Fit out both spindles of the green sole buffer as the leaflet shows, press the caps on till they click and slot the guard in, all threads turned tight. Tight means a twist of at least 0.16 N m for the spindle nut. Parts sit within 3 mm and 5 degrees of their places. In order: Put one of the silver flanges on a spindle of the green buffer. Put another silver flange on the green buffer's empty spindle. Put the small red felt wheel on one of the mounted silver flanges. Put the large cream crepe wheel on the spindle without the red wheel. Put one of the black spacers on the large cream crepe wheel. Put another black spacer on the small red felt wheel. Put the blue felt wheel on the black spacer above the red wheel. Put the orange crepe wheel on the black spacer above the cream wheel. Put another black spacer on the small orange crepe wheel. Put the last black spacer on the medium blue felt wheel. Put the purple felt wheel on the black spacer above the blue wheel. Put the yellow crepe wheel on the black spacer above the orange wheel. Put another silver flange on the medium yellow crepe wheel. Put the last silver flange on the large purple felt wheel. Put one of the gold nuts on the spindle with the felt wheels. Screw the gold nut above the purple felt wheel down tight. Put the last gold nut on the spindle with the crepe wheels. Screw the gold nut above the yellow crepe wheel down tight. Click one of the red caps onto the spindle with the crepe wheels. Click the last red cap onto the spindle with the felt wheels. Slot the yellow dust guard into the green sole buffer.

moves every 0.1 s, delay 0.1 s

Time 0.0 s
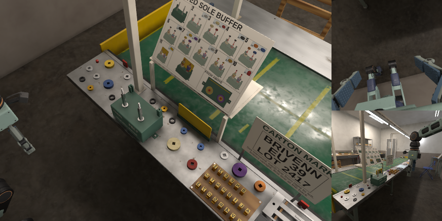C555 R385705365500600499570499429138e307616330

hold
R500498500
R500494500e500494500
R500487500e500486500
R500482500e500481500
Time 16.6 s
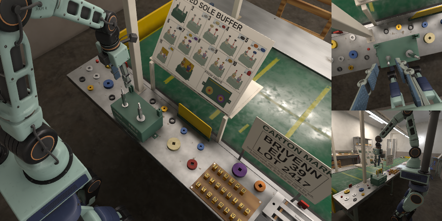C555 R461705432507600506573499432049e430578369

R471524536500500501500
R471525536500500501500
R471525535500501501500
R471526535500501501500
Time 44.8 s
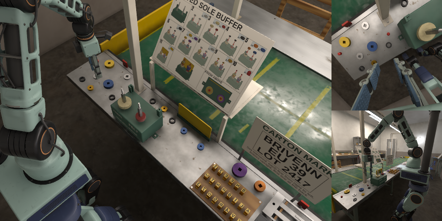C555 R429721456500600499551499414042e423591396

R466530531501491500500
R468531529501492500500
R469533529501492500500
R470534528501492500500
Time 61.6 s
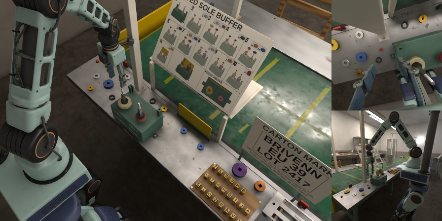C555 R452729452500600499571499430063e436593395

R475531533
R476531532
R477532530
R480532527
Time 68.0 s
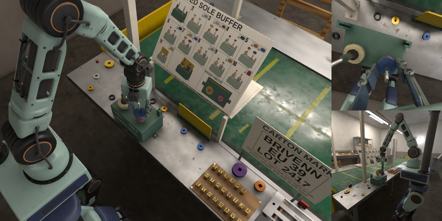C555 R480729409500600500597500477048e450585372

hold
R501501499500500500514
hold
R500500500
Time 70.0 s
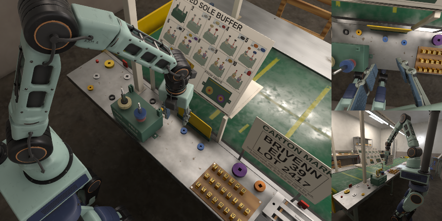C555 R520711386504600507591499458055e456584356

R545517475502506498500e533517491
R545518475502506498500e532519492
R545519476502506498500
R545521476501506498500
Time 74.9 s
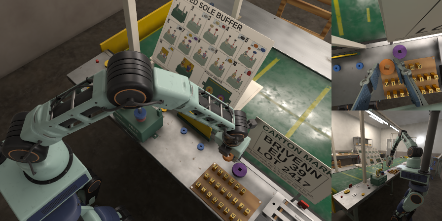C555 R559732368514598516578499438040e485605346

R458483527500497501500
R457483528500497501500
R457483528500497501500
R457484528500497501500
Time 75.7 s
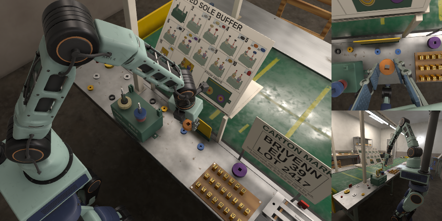C555 R521717392512598517584499446040e459584355

R457485528500497501500
R456485528500496501500
R456487528500496501500
R456488527500497501500
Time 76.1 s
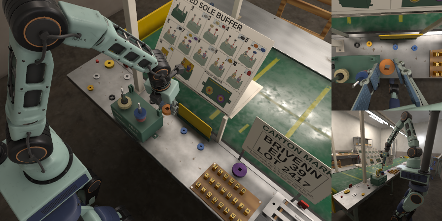C555 R502711404511598518587499450040e445579357

R456490527500497501500
R455491526501497501500
R453493526501497501500
R453495526500496501500
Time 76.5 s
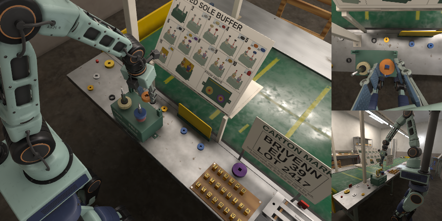C555 R482707416510598519589500454040e434576357

R455498524500497501500
R459500521500497501500
R468501515
R479502509
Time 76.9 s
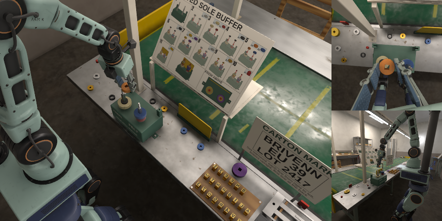C555 R465706424509598518590499457040e429575358

R490502504
hold
R500500501
hold
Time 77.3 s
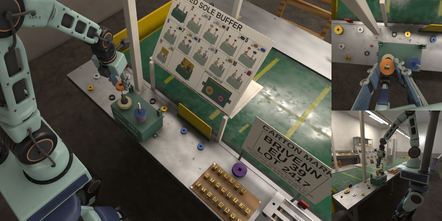C555 R462707426509598519591500457040e428575358

R500501500
R501507501
R501513502
R501517502
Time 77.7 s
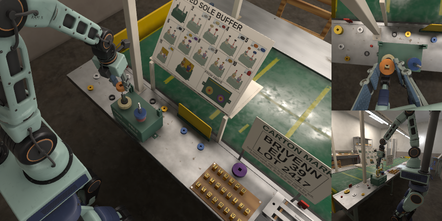C555 R463710426509598519590500457040e430576361

R500518500
R500518499
R500518499
R500520499
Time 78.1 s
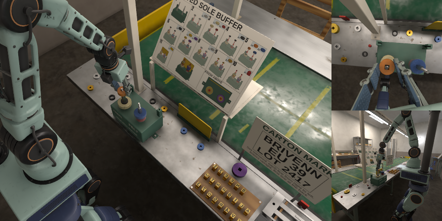C555 R463718426509598519591500458040e435578367

R500520500
R501522500
R501519500
R501514500
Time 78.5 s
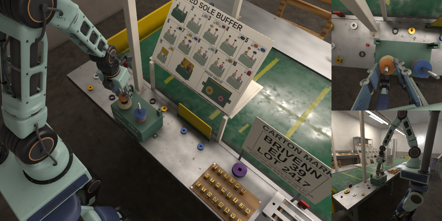C555 R462727426508598519591500458040e439582374

R501509499
hold
hold
hold
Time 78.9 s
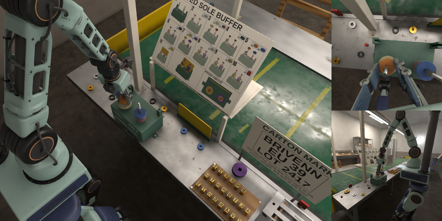C555 R463729426509598519591500458040e440583375

R500500500500500500500
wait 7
R500500500500500500515
hold
hold
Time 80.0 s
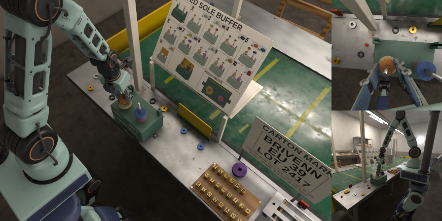C555 R463729426509598519591500458048e440583375

hold
R500498500
R500489500
R500479500499500500500
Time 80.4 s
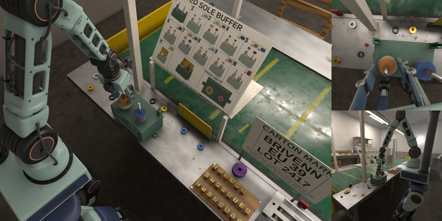C555 R463727426509598519591500458055e439582374

R500467499498502501500
R499460502498503502487
R495462508498504502500
R489471515497505502500
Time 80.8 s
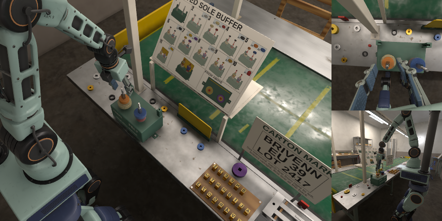C555 R462711427508598516589501454050e431577363

R482485525497505502500
R477499532497505502500
R475516533497506502500
R476530531497507502500
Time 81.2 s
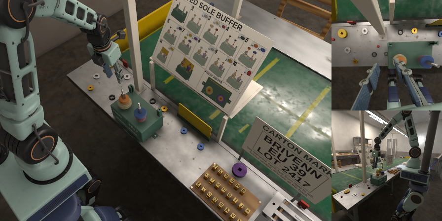C555 R453710439507599511584500447042e431579371

R479540527497507503500
R483546522497507503500
R487549517497507503500
R490550513498506502500
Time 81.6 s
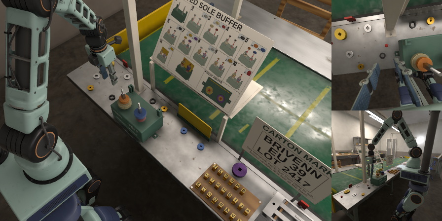C555 R445729450503600504578500438042e434591392

R493551509498506502500
R495550505498506502500
R498543503499505502500
R500534501499503501500
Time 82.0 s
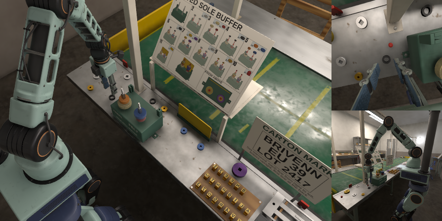C555 R442750453500600500573500431042e437605408

R501524500500502500500
R500516500
R500507499
hold
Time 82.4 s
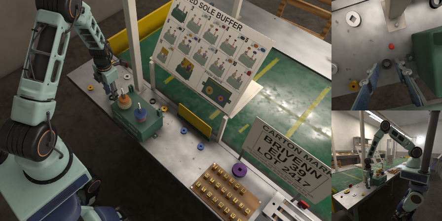C555 R442758452500600500571500430042e437610412

hold
R500502501
R500505501
R500505500
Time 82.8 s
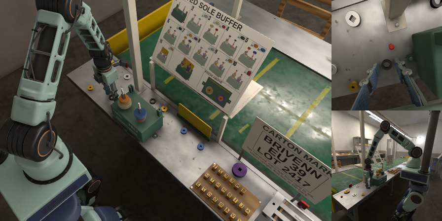C555 R442759453500600500571500430042e437611412

R500504500
hold
hold
R500500500500500500475
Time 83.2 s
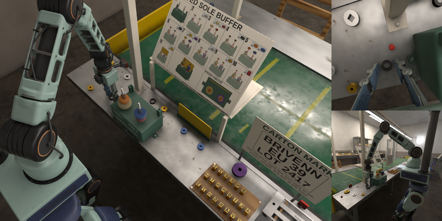C555 R442760453500600500571500430042e437612413

hold
hold
hold
hold
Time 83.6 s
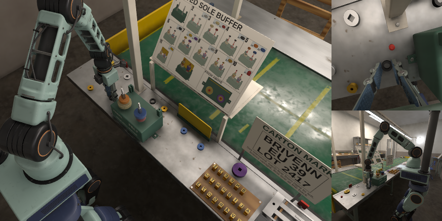C555 R442760453500600500571500430028e437612413

hold
R500498500
R500489500
R500478498
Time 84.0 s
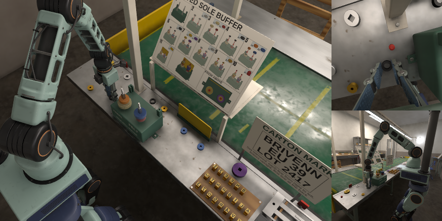C555 R443758453500600500571500430027e437610412

R503464494
R506454491
R509449488
R509448485499500501500
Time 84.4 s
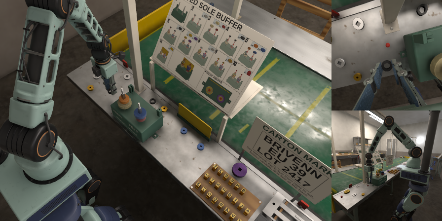C555 R445740449501600501571500430027e436597400

R511448483
R512449482
R515452480
R519456476
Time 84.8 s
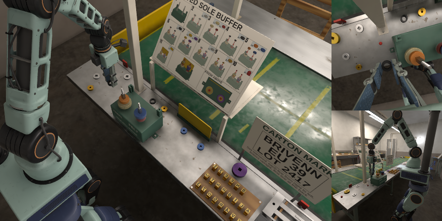C555 R450718441500600501571500430027e435584382

R524467471
R527479468
R523490473
R516497481
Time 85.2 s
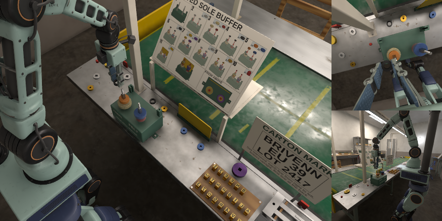C555 R461707429500600500571501430027e434579369

R509500491
hold
hold
hold
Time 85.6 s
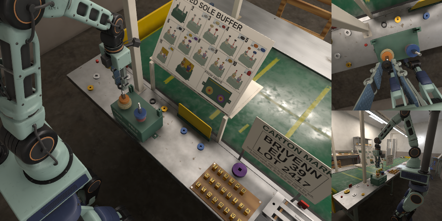C555 R463707427500600500571500430027e434578368

R500510499
R500520499
R501528500
R501529500
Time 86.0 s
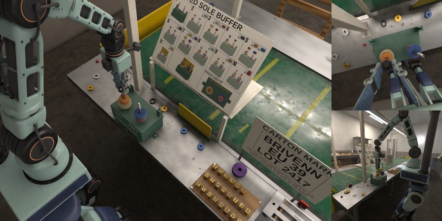C555 R463715426500600499571500430027e437581372

R500527500
R500521500
R500515499
R500509500
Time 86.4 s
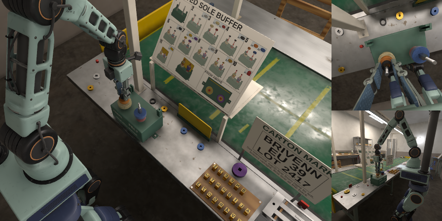C555 R463724426500600500571500430027e441584378

R500505500
hold
hold
R500500500500500500515
hold
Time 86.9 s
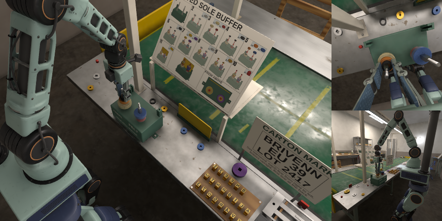C555 R463725426500600500571500430027e441585379

hold
hold
hold
R500500500
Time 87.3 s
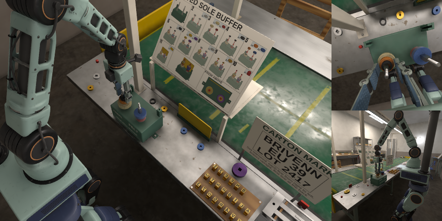C555 R463725426500600500571500430043e441585379

R500495500
R500484500
R500474500
R500468500501499500500
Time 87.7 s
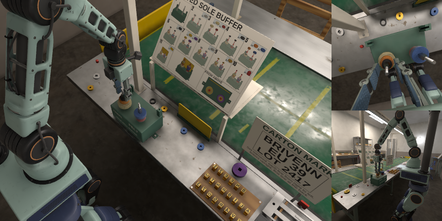C555 R463719426500600500571500430043e438582375

R507471505501498499500
R517480511500497499500
R526495519500497500500
R533512524501497500500
